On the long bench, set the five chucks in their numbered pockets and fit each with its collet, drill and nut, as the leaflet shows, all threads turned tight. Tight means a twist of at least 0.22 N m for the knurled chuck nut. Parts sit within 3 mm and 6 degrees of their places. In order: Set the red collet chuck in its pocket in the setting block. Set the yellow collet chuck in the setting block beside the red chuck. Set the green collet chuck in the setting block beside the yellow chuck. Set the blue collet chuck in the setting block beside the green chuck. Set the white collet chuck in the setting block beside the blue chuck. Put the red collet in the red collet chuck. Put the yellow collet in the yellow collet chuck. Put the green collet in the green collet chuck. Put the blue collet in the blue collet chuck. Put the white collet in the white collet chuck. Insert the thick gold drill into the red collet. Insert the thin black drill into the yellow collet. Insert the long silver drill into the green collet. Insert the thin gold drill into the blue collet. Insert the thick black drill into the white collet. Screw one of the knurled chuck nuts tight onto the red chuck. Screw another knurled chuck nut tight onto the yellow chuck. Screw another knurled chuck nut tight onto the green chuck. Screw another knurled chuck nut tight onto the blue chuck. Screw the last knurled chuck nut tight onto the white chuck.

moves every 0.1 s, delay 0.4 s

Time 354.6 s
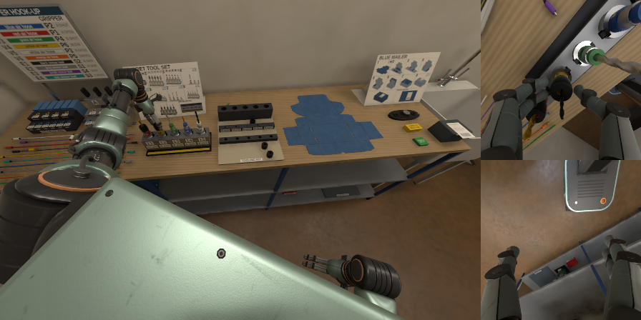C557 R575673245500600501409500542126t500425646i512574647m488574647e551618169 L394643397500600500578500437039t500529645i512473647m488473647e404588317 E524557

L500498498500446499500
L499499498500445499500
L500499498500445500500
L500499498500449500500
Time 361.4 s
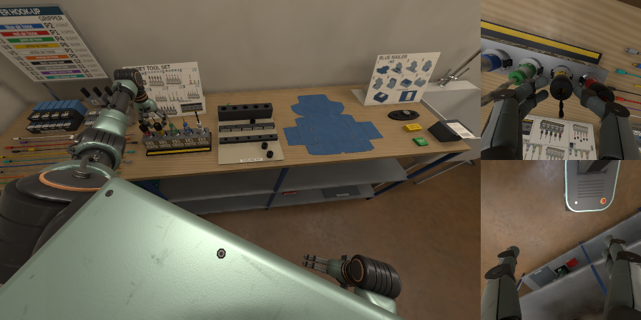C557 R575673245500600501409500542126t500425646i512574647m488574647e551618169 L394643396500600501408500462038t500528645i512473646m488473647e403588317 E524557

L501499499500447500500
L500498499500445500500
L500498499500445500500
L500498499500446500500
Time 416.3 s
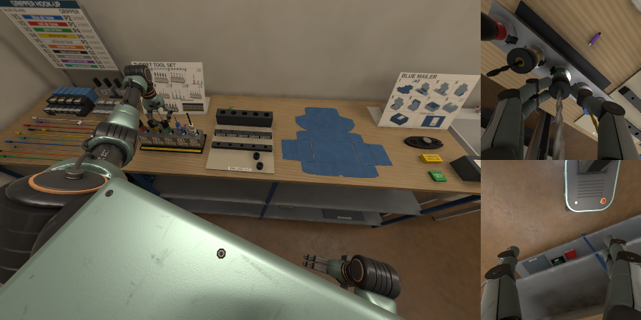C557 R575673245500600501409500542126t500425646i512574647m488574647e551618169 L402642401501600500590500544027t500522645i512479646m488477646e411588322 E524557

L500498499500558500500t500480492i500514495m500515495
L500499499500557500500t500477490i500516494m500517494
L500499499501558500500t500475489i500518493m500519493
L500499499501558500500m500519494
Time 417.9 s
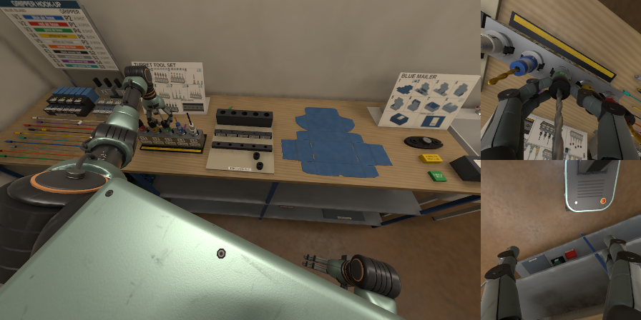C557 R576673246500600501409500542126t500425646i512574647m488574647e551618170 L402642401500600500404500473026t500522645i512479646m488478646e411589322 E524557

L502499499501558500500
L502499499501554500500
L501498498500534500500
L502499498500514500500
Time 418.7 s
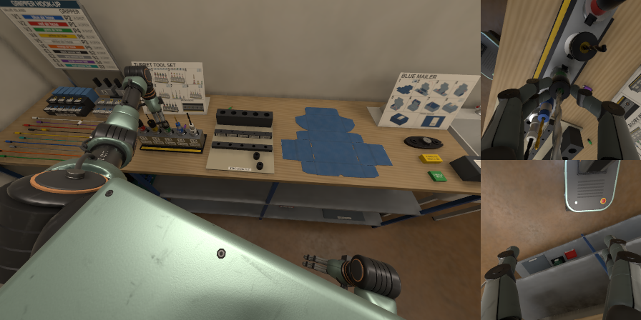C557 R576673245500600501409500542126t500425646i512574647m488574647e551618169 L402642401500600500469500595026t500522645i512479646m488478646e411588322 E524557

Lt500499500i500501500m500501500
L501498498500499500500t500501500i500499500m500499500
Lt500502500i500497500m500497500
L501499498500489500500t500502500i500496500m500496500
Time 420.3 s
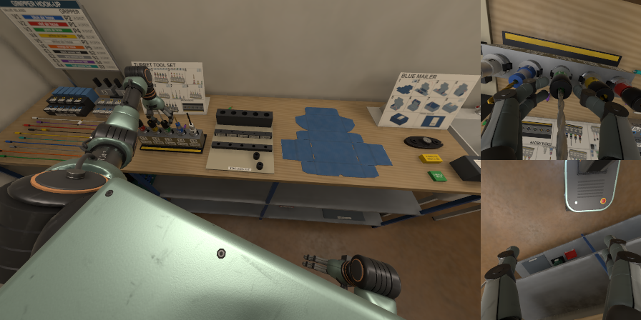C557 R575673245500600501409500542126t500425646i512574647m488574647e551618169 L402643401500600500401500483037t500528645i512474646m488473646e411589322 E524557

L501499499500443500500
L501499499500443500500
L501498499500442500500
L500498499500442500500
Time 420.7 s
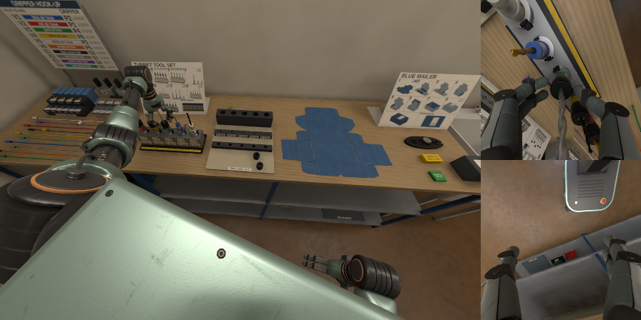C557 R575673245500600501409500542126t500425646i512574647m488574647e551618169 L402642401501600500446500416038t500528646i512473646m488473646e411589322 E524557

L500498499500443500500
L500499499500443500500
L500499499500443500500
L500499499500443500500
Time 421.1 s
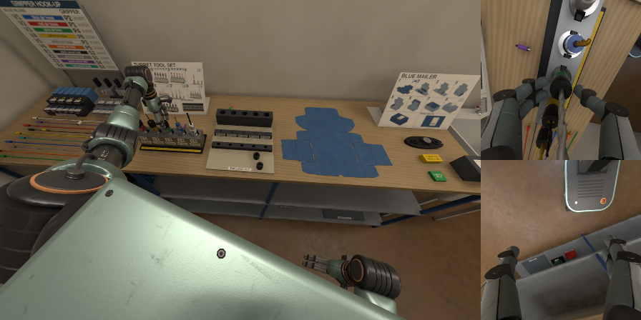C557 R575673245500600501409500542126t500425646i512574647m488574647e551618169 L402642401500600500526500403038t500528646i512473646m488473646e411589322 E524557

L500498499500443500500
L500498498500442500500
L500498498500442500500
L500498498500443500500
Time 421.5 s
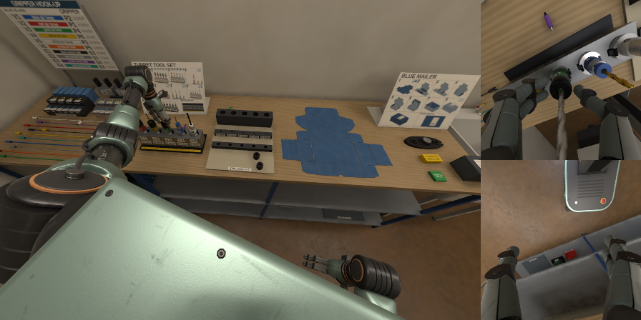C557 R575673245500600501409500542126t500425646i512574647m488574647e551618169 L402643401500600500589500454038t500528646i512473646m488473646e411588322 E524557

L500498498500443500500
L501499498500454500500
L501499498500476500500
L501499499500492500500
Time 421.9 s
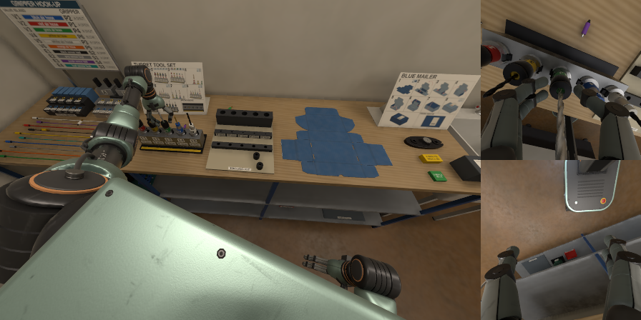C557 R575673245500600501409500542126t500425646i512574647m488574647e551618169 L402642401500600500594500534038t500528646i512473646m488473646e411588322 E524557

L500498499
hold
Lt500495500i500504500m500505500
hold
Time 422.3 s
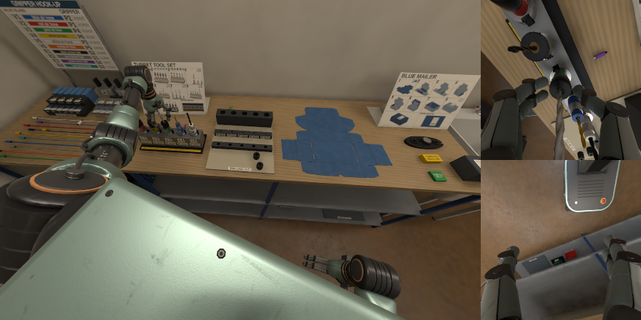C557 R575673245500600501409500542126t500425646i512574647m488574647e551618169 L402642401500600500556500583038t500528646i512473646m488473646e411588322 E524557

Lt500495500i500504500m500505500
Lt500495500i500504500m500505500
Lt500500499i500504500m500499500
Lt500501500i500504501m500499500
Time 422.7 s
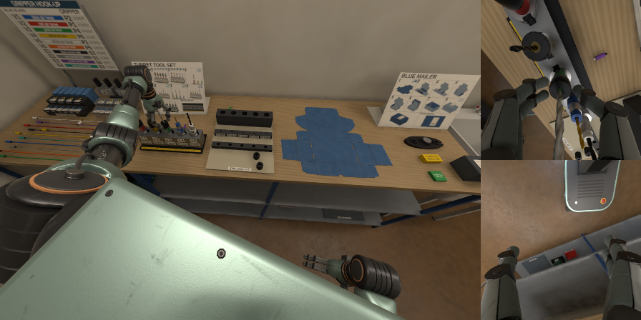C557 R575673245500600501409500542126t500425646i512574647m488574647e551618169 L402642401501600500555500583034t500526646i512475646m488475646e411588322 E524557

Lt500494499i500502500m500504499
Lt500484495i500509497m500512497
Lt500481494i500511496m500514496
Lt500482493i500511496
L501499498500510500500t500481492i500513495m500514495
L501499498500531500500m500515495
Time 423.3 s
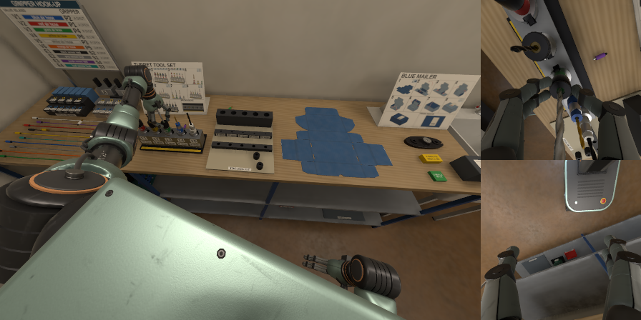C557 R575673245500600501409500542126t500425646i512574647m488574647e551618169 L402642401500600500555500583028t500524646i512479647m488477647e411588322 E524557

L501498498500547500500t500481492
L501498498500553500500t500480492i500514495
L501499498501555500500m500516495
L500498498501555500500i500515495
L500498498501555500500t500479491i500515494
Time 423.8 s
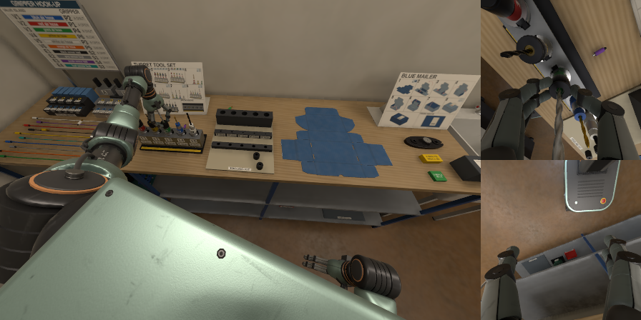C557 R575673245500600501409500542126t500425646i512574647m488574647e551618169 L402642401501600500571500571026t500522645i512479646m488478646e411588322 E524557

L500499499500556500500t500478491i500516494m500518494
L500499499500555500500t500476489i500517493m500519493
L501498499501555500500t500475489i500518493m500520493
L501499499501556500500
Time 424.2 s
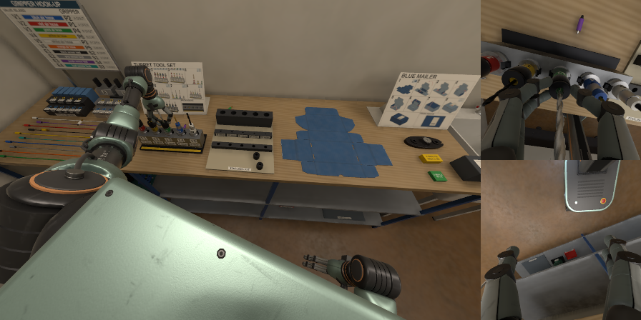C557 R575673245500600501409500542126t500425646i512574647m488574647e551618169 L402642401500600500600500501026t500522645i512479646m488478646e411588322 E524557

L500498499501556500500
L500498499500555500500
L500499499500555500500
L501499499501545500500
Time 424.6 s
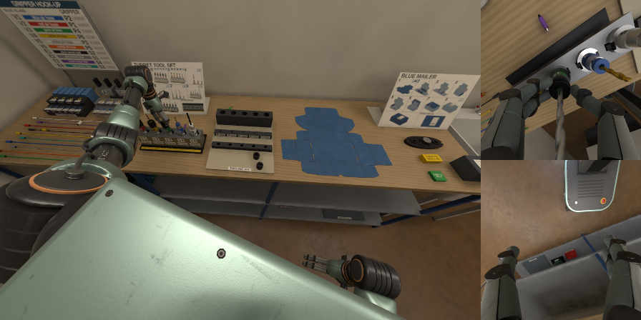C557 R575673245500600501409500542126t500425646i512574647m488574647e551618169 L402643401500600500571499429025t500522645i512480646m488478646e411588322 E524557

L501498500501525500500
L501498500
L501498500500501500500
hold
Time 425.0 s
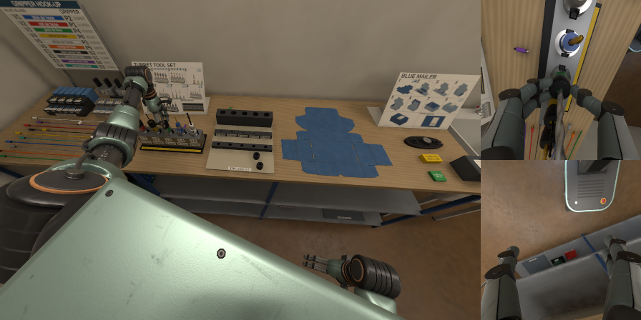C557 R575673246500600501409500542126t500425646i512574647m488574647e551618169 L402643401500600499499499400025t500522645i512480646m488478646e411588322 E524557

hold
hold
hold
L501499499501522500500
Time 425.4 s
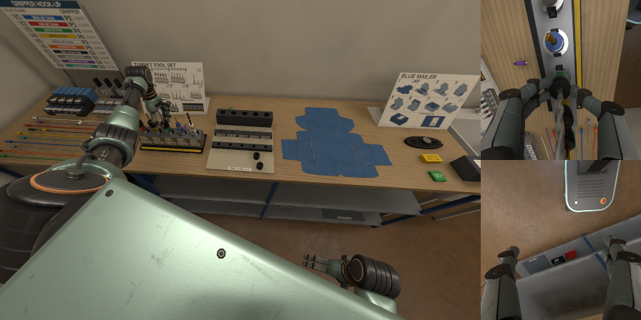C557 R576673246500600501409500542126t500425646i512574647m488574647e551618170 L402643401500600500476500403025t500522645i512480646m488478646e411589322 E524557

L501499499501544500500
L501499499500554500500
L501499500500555500500
L501499500500556499500
L501499499500553499500
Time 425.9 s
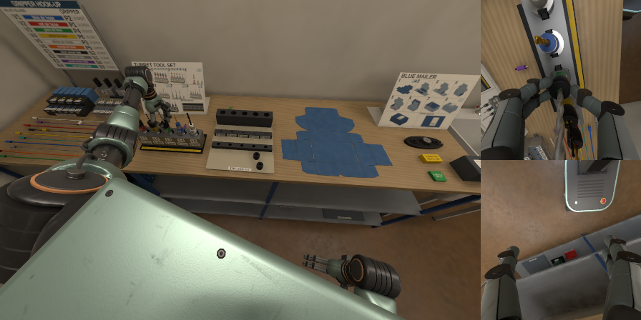C557 R575673246500600501409500542126t500425646i512574647m488574647e551618170 L402643401500600500457500410025t500522645i512480646m488478646e411589322 E524557

L502499499500534500500
hold
hold
hold
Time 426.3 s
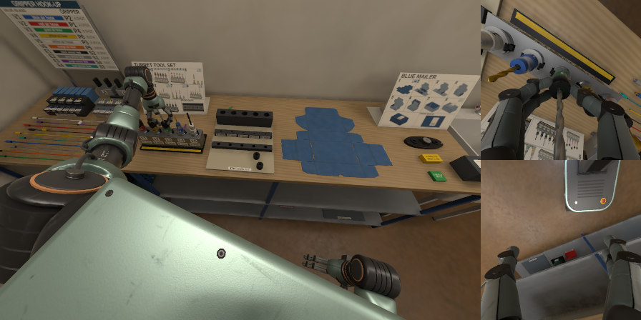C557 R576673246500600501409500542126t500425646i512574647m488574647e551618170 L402643401500600500406500467026t500522645i512479646m488479646e411589322 E524557

hold
hold
hold
L502499500501513499500
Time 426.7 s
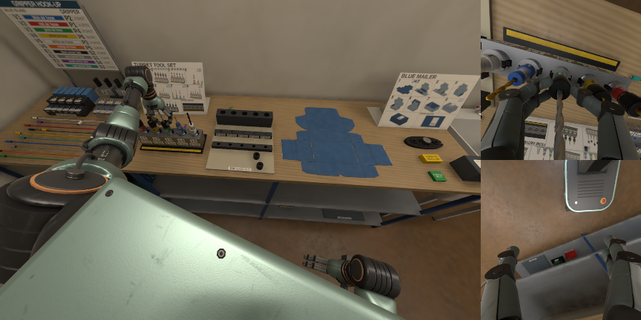C557 R576673246500600501409500542126t500425646i512574647m488574647e551618170 L402643401500600500401500486026t500522645i512480646m488478647e411589322 E524557

L502499500501522499500
L502499500500518500500
L502500500500508500500
L502500500
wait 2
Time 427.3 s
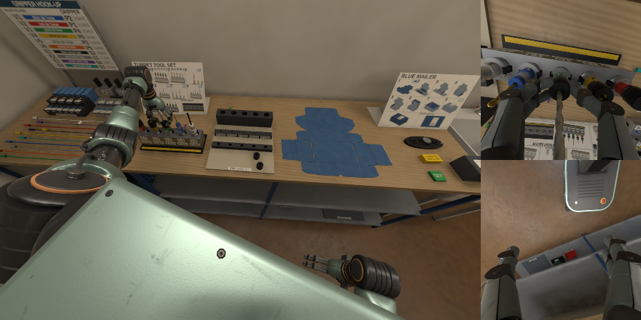C557 R576673246500600501409500542126t500425646i512574647m488574647e551618170 L402643401500600500400500501025t500522645i512481645m488478647e411589322 E524557

hold
hold
L502500500500516500500
L502500500500529500500
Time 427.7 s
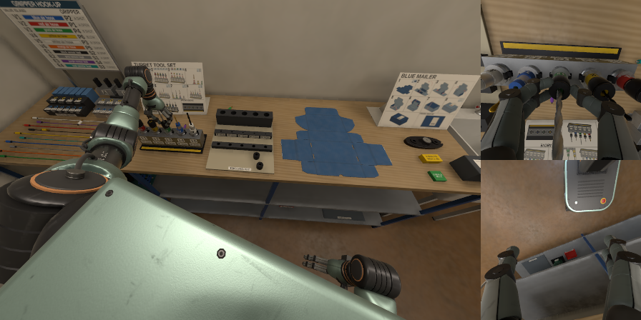C557 R576673246500600501409500542126t500425646i512574647m488574647e551618170 L402643401500600500400500507025t500522645i512481646m488478647e411589322 E524557

L502500499500524499500
hold
Lt500477490i500520492
Lt500482493i500517494m500513495
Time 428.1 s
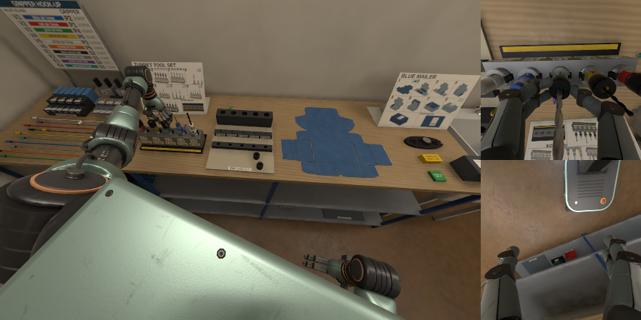C557 R576673246500600501409500542126t500425646i512574647m488574647e551618170 L402642401499600500402499521025t500522645i512480646m488479647e411589322 E524557

Lt500485495i500514495m500510496
Lt500490498i500510497m500506498
Lt500494499i500507498m500503499
Lt500497500i500504499m500499500
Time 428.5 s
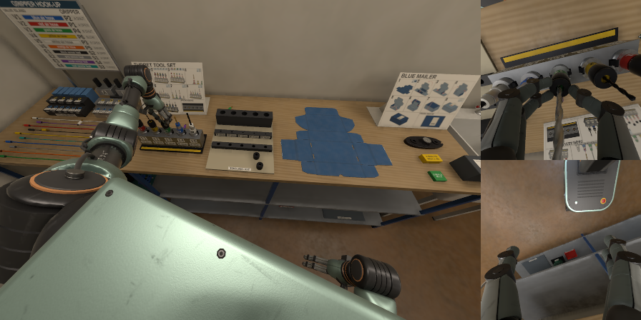C557 R575673245500600501409500542126t500425646i512574647m488574647e551618169 L402642401500600501406500535023t500520644i512479646m488481646e411588322 E524557

Lt500496499i500503499
hold
Lt500496499i500503499
Lt500499500i500501500
Lt500501500i500499500
Lt500502500i500498500m500498500
Lt500503500i500497500m500496500
Lt500504500i500496500m500495500
Lt500507500i500494500m500491501
L501499498500500500500t500507500
Lt500504500i500496501
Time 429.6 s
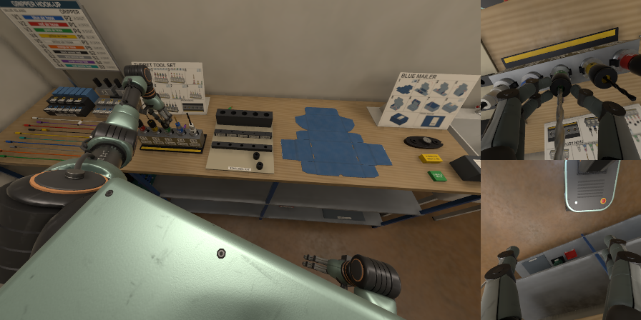C557 R575673246500600501409500542126t500425646i512574647m488574647e551618170 L402642401500600500406500535027t500524645i512478646m488480645e410588322 E524557

Lt500501500m500498500
L500498499t500499500
L500492499
L500484499
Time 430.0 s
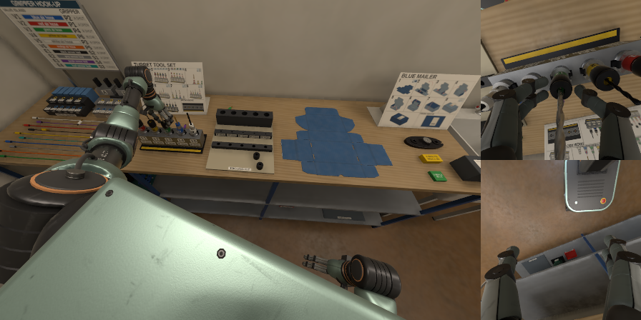C557 R575673245500600501409500542126t500425646i512574647m488574647e551618169 L402643401500600500406501535042t500531645i512472646m488472646e411589322 E524557

L500470499
L501458498501500500500
L501453497505500500500
L500455497508500500500
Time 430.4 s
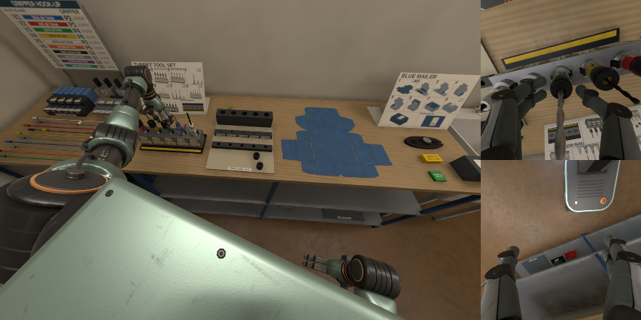C557 R575673245500600501409500542126t500425646i512574647m488574647e551618169 L402642401500600500406501535044t500532645i512470647m488470646e411588322 E524557

L500463497510500499500
L500474497509500499500
L500483498507500499500
L501489499505496498500
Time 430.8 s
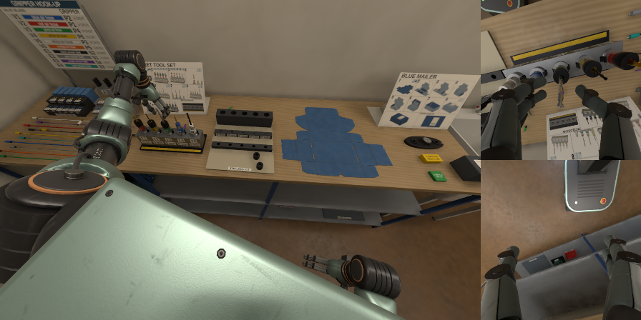C557 R575673245500600501409500542126t500425646i512574647m488574647e551618169 L402627401500600503406499535044t500531645i512470647m488470646e407585321 E524557

L501494499502478496500
L501497499500458493500
L501498499499447490500
L501499498499446490500
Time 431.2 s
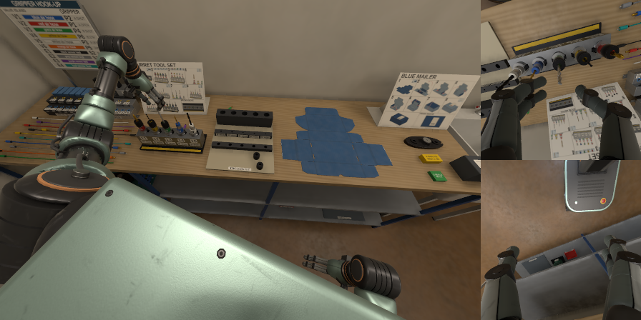C557 R576673246500600501409500542126t500425646i512574647m488574647e551618170 L402615401501599515406495535044t500531645i512470647m488470646e398582316 E524557

L500499498499445490500
L500499498499445491500
L500498498500446491500
L502499498500450491500
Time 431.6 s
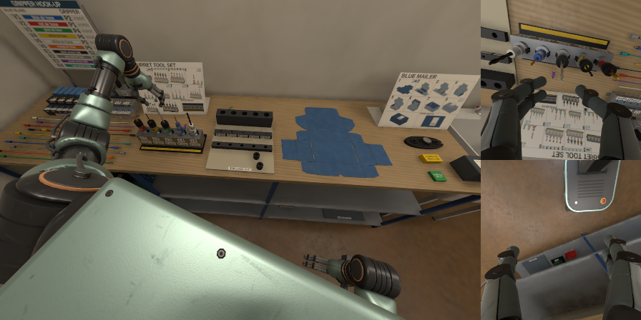C557 R575673246500600501409500542126t500425646i512574647m488574647e551618169 L402614401501599517401504486044t500531645i512470647m488470646e397582315 E524557

L507501498501466495500
L515505498502482499500
L529511496503488502500
L541515495504486503500
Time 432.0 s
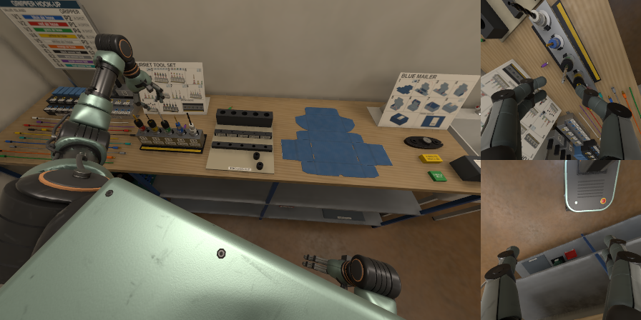C557 R575673245500600501409500542126t500425646i512574647m488574647e551618169 L402614401501599517442515420044t500531645i512470647m488470646e396582315 E524557

L549516495505484501500
L551516496505484498500
L552516496505484496500
L552515495504485494500
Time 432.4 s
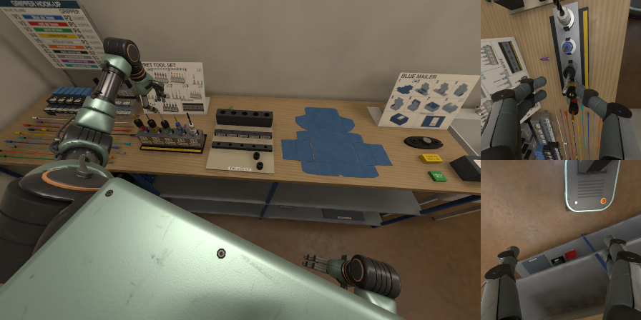C557 R576673246500600501409500542126t500425646i512574647m488574647e551618169 L408617400498598520475519405044t500531645i512470647m488470646e398585314 E524557

L552514493503485493500
L551514492502484492500
L552515491501484491500
L551514490501484491500
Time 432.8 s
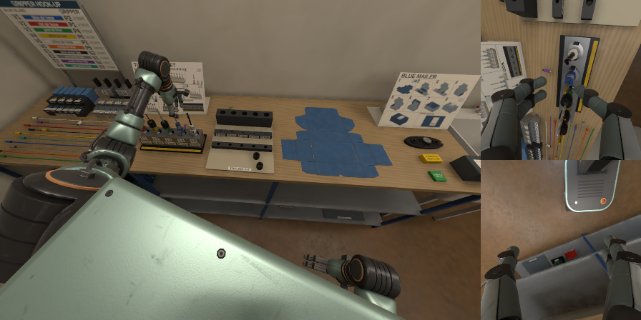C557 R575673245500600501409500542126t500425646i512574647m488574647e551618169 L429624399494596526498525403044t500531645i512470647m488470646e409597314 E524557

L551514488499484491500
L548514487498484491500
L547514486497484492500
L546515485496484492500
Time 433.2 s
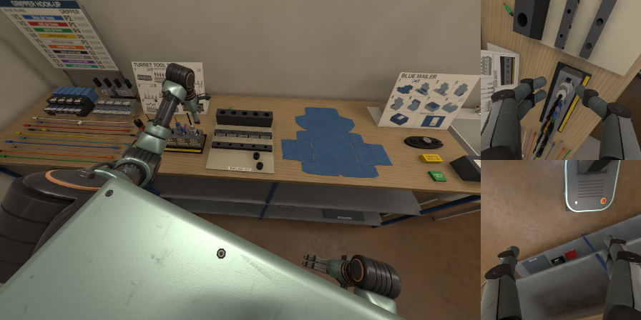C557 R575673245500600501409500542126t500425646i512574647m488574647e551618169 L450631397499596528523527407044t500531645i512470647m488470646e424607313 E524557

L546515483495483493500
L544515482495483494500
L542515481494483495500
L541516479493483496500
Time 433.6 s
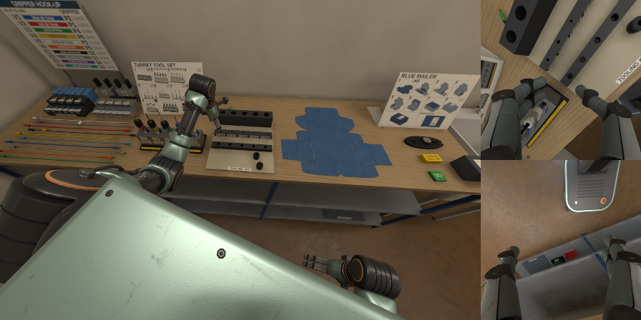C557 R575673245500600501409500542126t500425646i512574647m488574647e551618169 L471637392504597526548521415044t500531645i512470647m488470646e440613310 E524557

L539516478493483497500
L538516478493483498500
L537516477492483500500
L534516478492484502500
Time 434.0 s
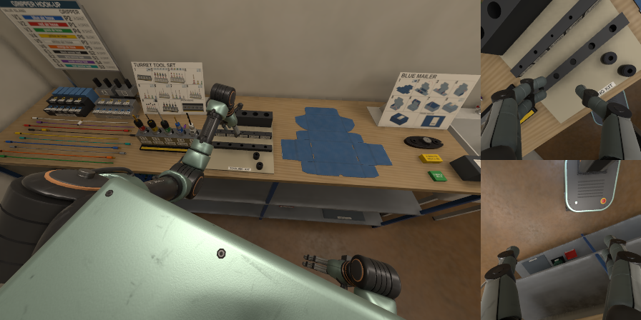C557 R575673245500600501409500542126t500425646i512574647m488574647e550618169 L490644385508598520569509428044t500531645i512470647m488470646e456616305 E524557

L532518480492485503500
L529520486493486503500
L521520497495490502500
L513519508497494501500
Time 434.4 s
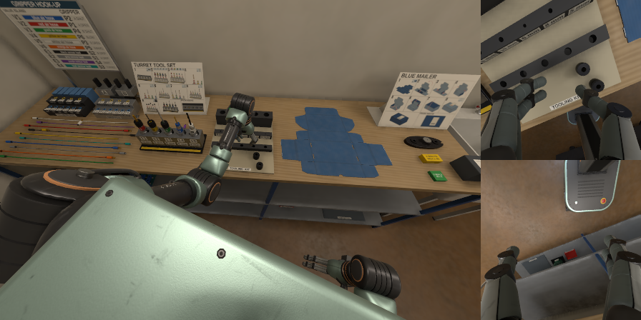C557 R575673245500600501409500542126t500425646i512574647m488574647e550618169 L506652376506599510585500447044t500531645i512470647m488470646e470616301 E524557

L506513511
L501507507
L499502503
hold
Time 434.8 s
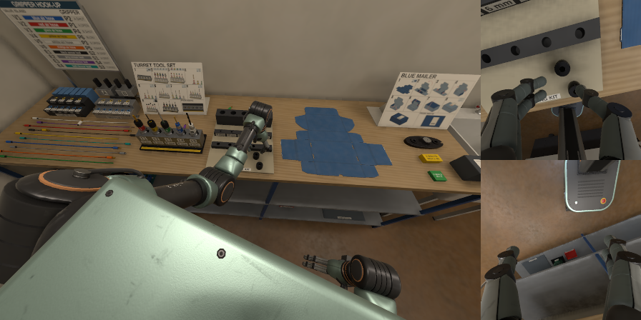C557 R575673246500600501409500542126t500425646i512574647m488574647e550618170 L518660370500600501594500465044t500531645i512470647m488470646e479611301 E524557

hold
hold
hold
hold
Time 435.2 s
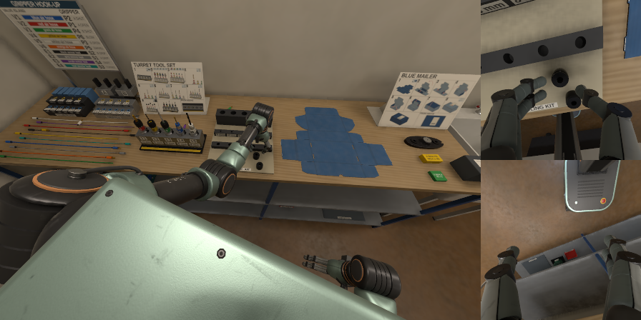C557 R575673245500600501409500542126t500425646i512574647m488574647e550618169 L520664373500600499594500467044t500531645i512470647m488470646e480608304 E524557

hold
L498500499
L498500500
hold
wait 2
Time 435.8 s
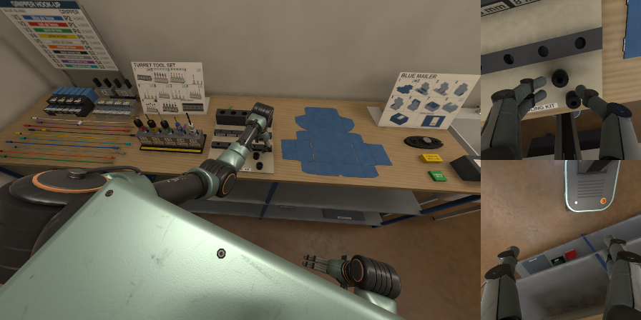C557 R575673245500600501409500542126t500425646i512574647m488574647e550618169 L520664374500600500594500467044t500531645i512470647m488470646e480608304 E524557

L499506499
L499514498
L499520498
L500520499500499500500
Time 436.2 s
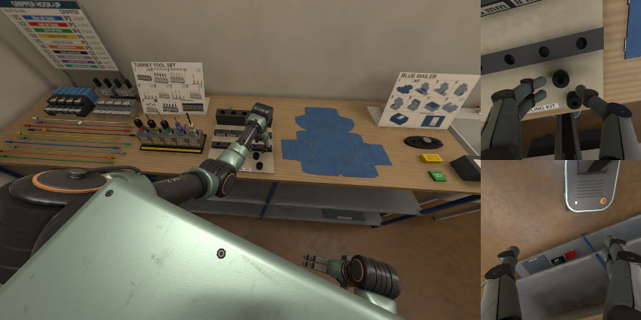C557 R575673245500600501409500542126t500425646i512574647m488574647e550618169 L520664374500600500594500467044t500531645i512470647m488470646e480608305 E524557

L500515499
L499510499
L499504499501500500500
hold
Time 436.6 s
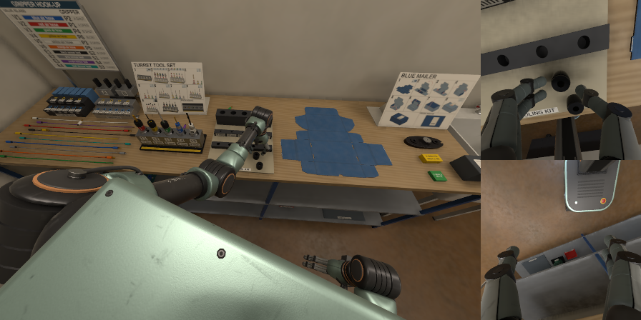C557 R575673245500600501409500542126t500425646i512574647m488574647e550618169 L520670374500600500594500467044t500531645i512470647m488470646e480608305 E524557

hold
hold
hold
hold
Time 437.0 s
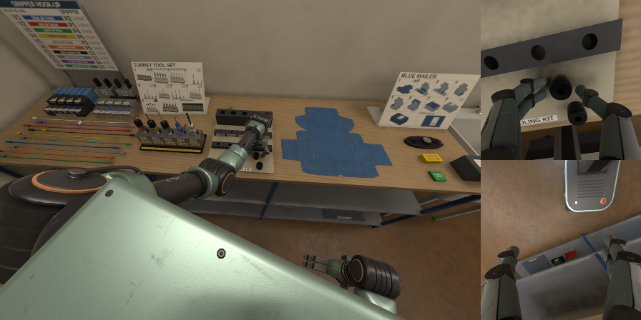C557 R575673245500600501409500542126t500425646i512574647m488574647e550618169 L520675374500600500595500467044t500531645i512470647m488470646e479608305 E524557

hold
Lt500495500i500506500m500505500
hold
Lt500495500i500506500
Lt500495500i500506500m500504500
Lt500495500i500506500m500504500
Lt500500501i500506500m500504500
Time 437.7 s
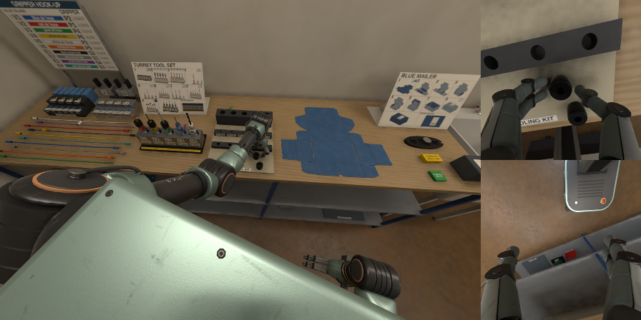C557 R575673245500600501409500542126t500425646i512574647m488574647e550618169 L520675374500600500595500467039t500529645i512473647m488472646e480608305 E524557

Lt500501500i500501499m500504500
Lt500498499i500502499m500499500
Lt500488496i500509497m500506498
Lt500479493i500516495m500513496
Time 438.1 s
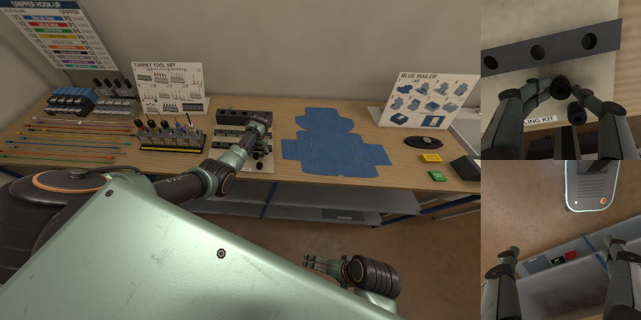C557 R575673245500600501409500542126t500425646i512574647m488574647e550618169 L520675374500600500595500467030t500525646i512478647m488477646e480608305 E524557

Lt500477491i500519494m500516495
Li500519493
L499495499t500482493i500516494m500512496
L499487499
